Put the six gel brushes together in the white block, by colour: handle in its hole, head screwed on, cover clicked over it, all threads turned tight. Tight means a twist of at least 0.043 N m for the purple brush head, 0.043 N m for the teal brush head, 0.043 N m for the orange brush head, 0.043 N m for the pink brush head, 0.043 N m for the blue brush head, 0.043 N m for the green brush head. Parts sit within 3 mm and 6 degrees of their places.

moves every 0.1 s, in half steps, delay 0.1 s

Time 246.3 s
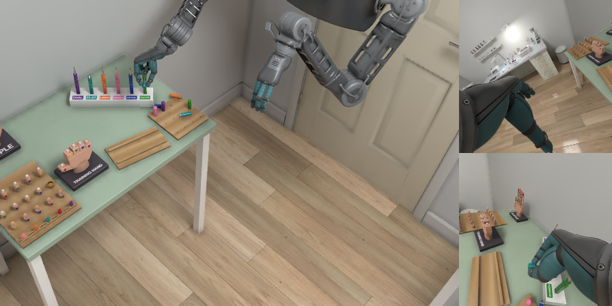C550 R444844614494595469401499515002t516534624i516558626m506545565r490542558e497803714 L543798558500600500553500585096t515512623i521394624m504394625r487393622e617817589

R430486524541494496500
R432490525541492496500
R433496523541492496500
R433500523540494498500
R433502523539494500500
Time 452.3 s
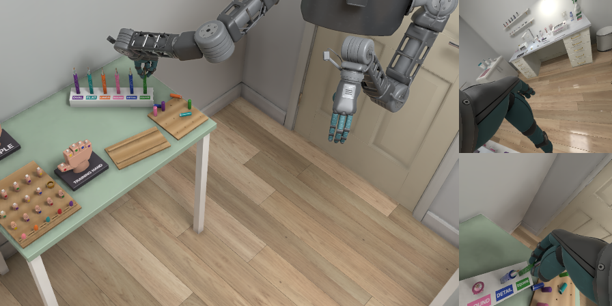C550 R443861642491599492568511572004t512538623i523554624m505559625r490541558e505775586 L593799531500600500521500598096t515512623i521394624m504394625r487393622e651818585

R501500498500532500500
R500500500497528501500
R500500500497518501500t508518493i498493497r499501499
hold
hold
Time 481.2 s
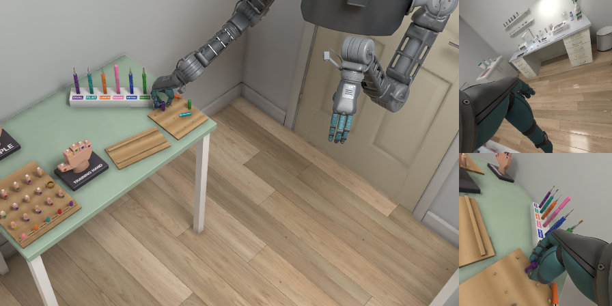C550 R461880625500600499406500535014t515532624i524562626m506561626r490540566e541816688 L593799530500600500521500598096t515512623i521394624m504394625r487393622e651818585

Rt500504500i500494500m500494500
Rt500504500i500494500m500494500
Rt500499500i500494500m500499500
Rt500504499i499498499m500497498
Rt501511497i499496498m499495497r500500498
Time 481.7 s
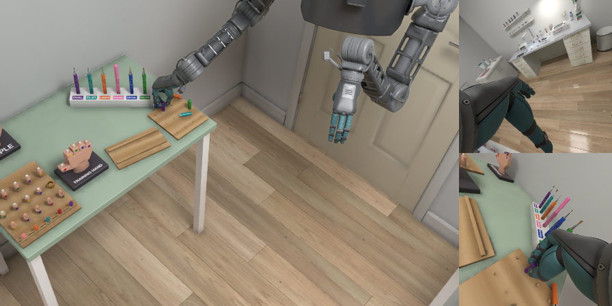C550 R461880625500600499406500535007t515533625i524554626m507556626r490540566e541816688 L593799530500600500521500598096t515512623i521394624m504394625r487393622e651818585

Rt502518494i498495497m499492496r500500497
Rt501514496i499495498m499494498
R500492500i498494498m500493497r500500497
R500476500r500500497
R500456500e493492512
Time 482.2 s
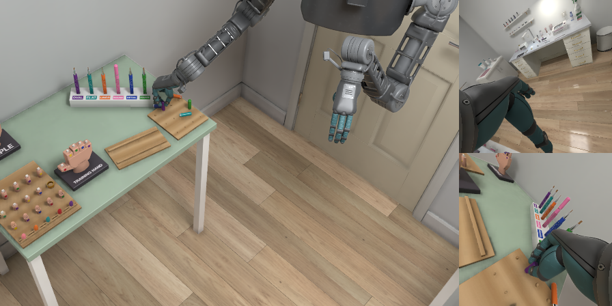C550 R461879625500600499406500535004t515536624i524555626m506556626r490540563e541816688 L593799530500600500521500598096t515512623i521394624m504394625r487393622e651818585

R500440500r500500497e490488513
R499438502e491490511
R500450500e492492508
R500468500r500501497
hold
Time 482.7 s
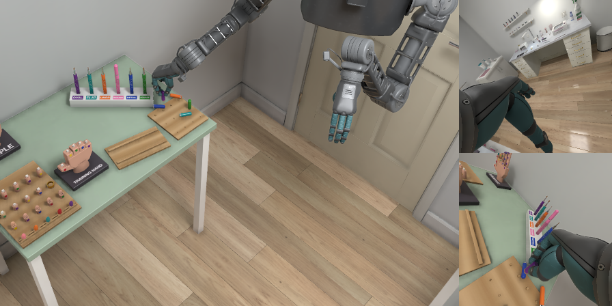C550 R461865625500600499406500535004t515536624i524555626m507556626r490541559e539814691 L593799530500600500521500598096t515512623i521394624m504394625r487393622e651818585

R500496500
R500500500r500501499
hold
R496490500
R488470501500498500500t500511497i499494498r500501499
R474446504500494500500t500510497m499494498
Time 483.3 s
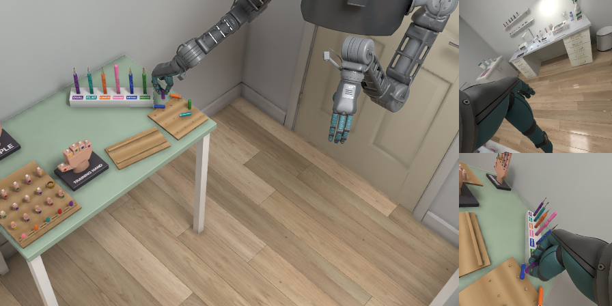C550 R461864625500600499406500535004t515536624i524555626m507556626r490542556e539814691 L593799530500600500521500598096t515512623i521394624m504394625r487393622e651818585

R456432507500490500500
R437428509501488503500i499495498e453478508
R420434513501484503500e444474508
R408444514500482500500e441472505
R401454516500480500500e442474498
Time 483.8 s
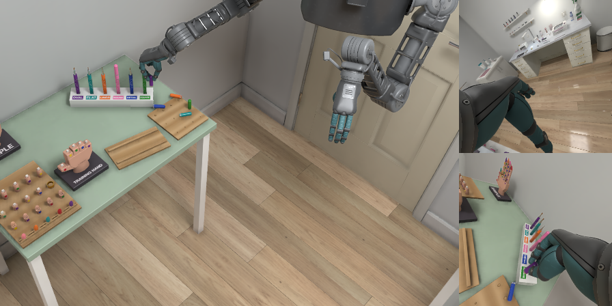C550 R448848626499600499403499526004t515536625i524555626m506555626r490543555e529809693 L593799530500600500521500598096t515512623i521394624m504394625r487393622e651818585

R397464516499480502500m500495497e443472495
R396472518499480502500e444472493
R395478520499480502500t501512496m500494497e445470491
R393482519501478503500t501513496i498494498m500493497e445470487
R394486517500478504500e443468481
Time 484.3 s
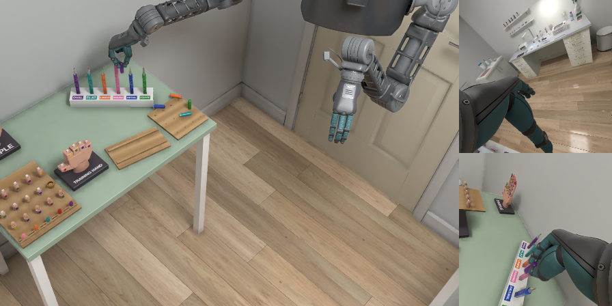C550 R422839630499600499400499508004t515536625i524555625m506555626r490543555e514802691 L593799530500600500521500598096t515512623i521394624m504394625r487393622e651818585

R394492517499480502500
R399496517499480502500t501513495i499493497
R406500515499482502500
R420502513501484503500
R432504511501486503500
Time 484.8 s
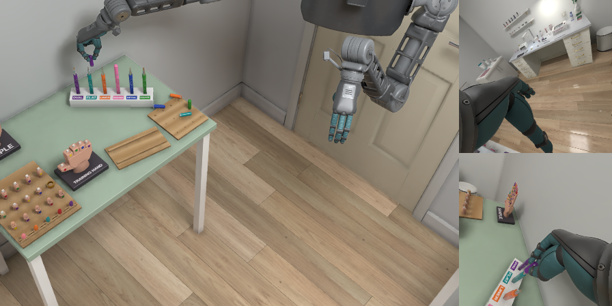C550 R395836634498600498401498490004t515536624i524554625m506556626r490543555e499793684 L593799530500600500521500598096t515512623i521394624m504394625r487393622e651818585

R443506510501488503500
R455508509499490502500
R469510506499494502500
R486514503t500509498i498496499m499494498
R498512499
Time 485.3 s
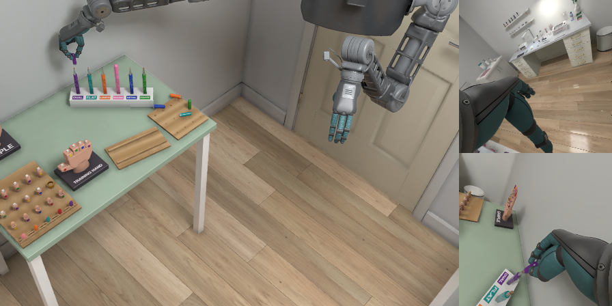C550 R381838637497600498402496480004t515536624i524554625m506556626r490543555e491788676 L593799530500600500521500598096t515512623i521394624m504394625r487393622e651818585

Rm500494497
R500502500i499495498
hold
R500500500500498500500
hold
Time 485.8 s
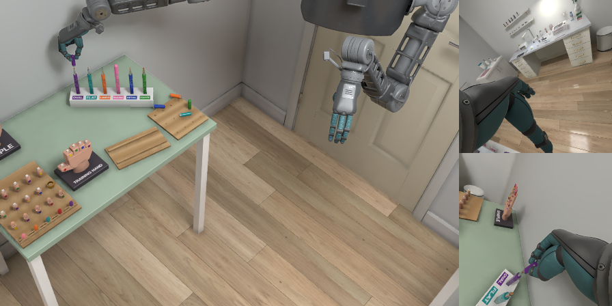C550 R380839637496600498402496480005t515535625i524554625m507555626r490543555e491788676 L593799530500600500521500598096t515512623i521394624m504394625r487393622e651818585

hold
hold
R498502499503500499500
R497504497505500498500
R498506495
R499508497t501511497i499496499
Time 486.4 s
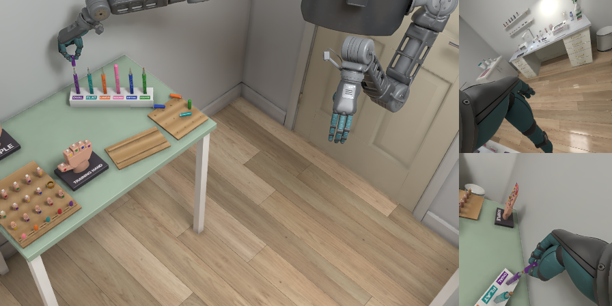C550 R380840636497600499402497479005t515535625i524554625m507555626r490543555e490788675 L593799530500600500521500598096t515512623i521394624m504394625r487393622e651818585

R500510500
R500510500
R500510500
R500514500
R500518500
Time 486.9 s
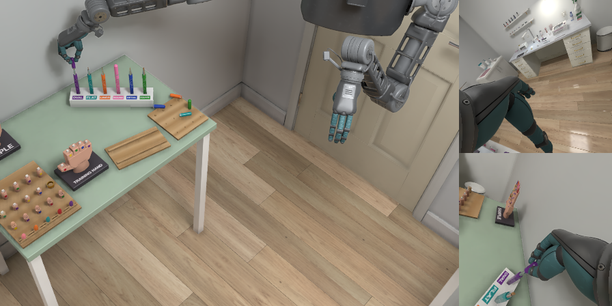C550 R380842636497600500402497479005t515536625i524555626m507556626r490543555e490788674 L593799530500600500521500598096t515512623i521394624m504394625r487393622e651818585

R500520500e498498499
R500520500
R500520500
R500516500
R500514500
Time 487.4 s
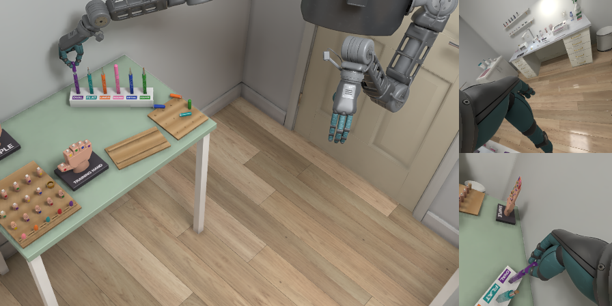C550 R380847636497600500402497479005t515536625i524555626m507556626r490543555e489788673 L593799531500600500521500598096t515512623i521394624m504394625r487393622e651818585

R500510500
R500506500
hold
hold
hold
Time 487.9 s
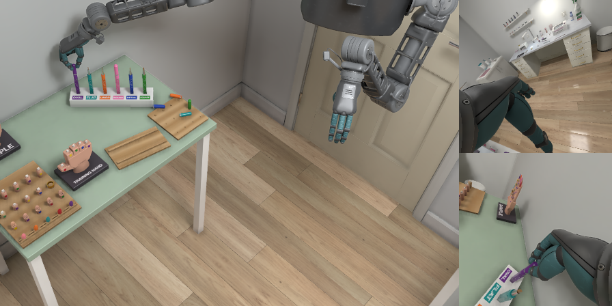C550 R380849636497600500402497479005t515536625i524555626m507556626r490543555e489789672 L593799530500600500521500598096t515512623i521394624m504394625r487393622e651818585

R500500500500502500500t501505498i500498499m499497498
Rt501500500i500499500m500499500
R500498500t500498500i500502500m500502500
R500494500501498498500t500496500i500504500m501504500
R496482500500498489500t499493499i500510499m500509499r500499503
R489470500501500483500i499509499m500509499r500498506
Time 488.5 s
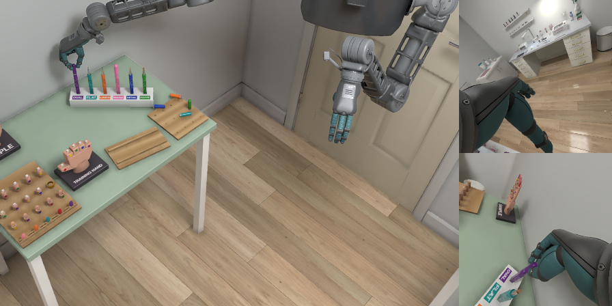C550 R380849636498600500402498479009t515533625i524557626m507558626r490543555e489789672 L593799530500600500521500598096t515512623i521394624m504394625r487393622e651818585

R478472495499500487500t500498500i499505500m499505500r500497507
R474486495m499500500r500498506
R483502499t500502500i500499500r500499505
R494508499
R500512500
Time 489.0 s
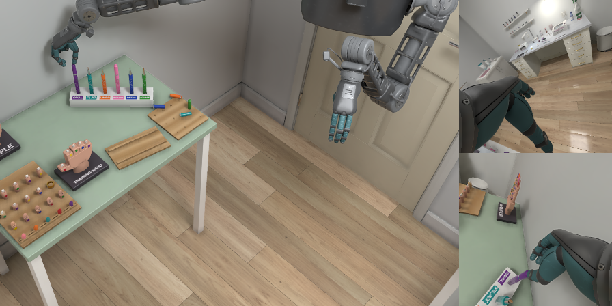C550 R376844635506600500402506479020t515529625i523564626m506564625r490540564e483782664 L593799530500600500521500598096t515512623i521394624m504394625r487393622e651818585

R502512501
R503516503501502498500
R507522505
R510528507
R512534507t501500501
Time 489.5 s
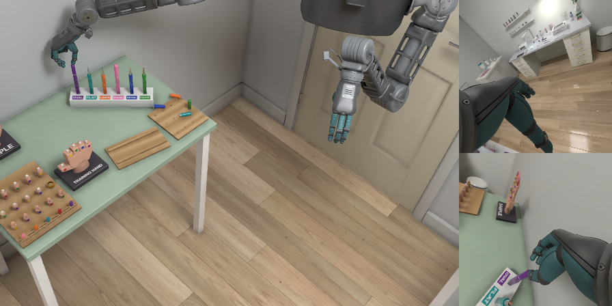C550 R375846635507600500402507480019t514530624i523564625m506564625r490540566e483782663 L593799530499600500521500598096t515512623i521394624m504394625r487393622e651818585

R514538508
R515538506
R516540507t502500501
hold
R518540510t503499501
hold
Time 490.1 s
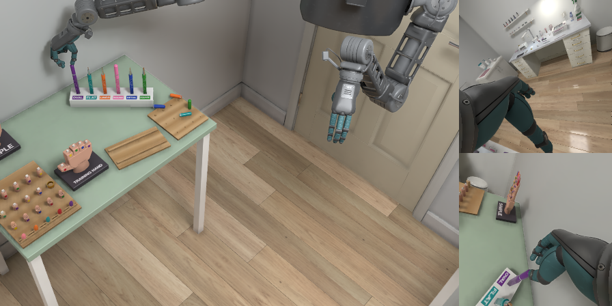C550 R375846635507600500402507479017t514531624i523564625m506564625r490540566e483782663 L593799530499600500521500598096t515512623i521394624m504394625r487393622e651818585

R518538508t503498502
R515530506t503497502
R512518503
R508508501t503496502
R504498500499500502500t502496501
